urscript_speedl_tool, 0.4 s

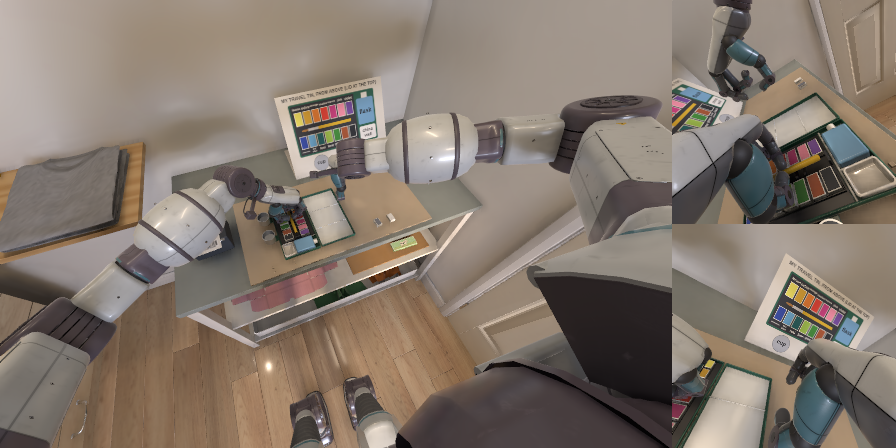R 7 621 563, 1 100 0, -13 0 99, 26, tips 24 26 133, 25 90 135, 9 55 92. L -157 698 491, 1 100 0, -87 0 -49, 0, tips 24 -45 133, 27 -68 136, 9 -55 79. Camera 733, 0 83 55, 100 0 0

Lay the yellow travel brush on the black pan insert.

speedl(in_tool([0.000, 0.000, 0.000, 0.00, 0.00, 0.00]), a=5) # right
rq_move(199) # right
set_thumb([0.000, 0.000, 0.000]) # right
set_index([0.000, 0.000, 0.000]) # right
set_middle([0.000, 0.000, 0.000]) # right
speedl(in_tool([0.000, 0.000, 0.021, -0.01, 0.02, -0.01]), a=5) # left
rq_move(255) # left
set_thumb([0.000, 0.000, 0.000]) # left
set_index([0.000, 0.000, 0.000]) # left
set_middle([0.000, 0.000, 0.000]) # left
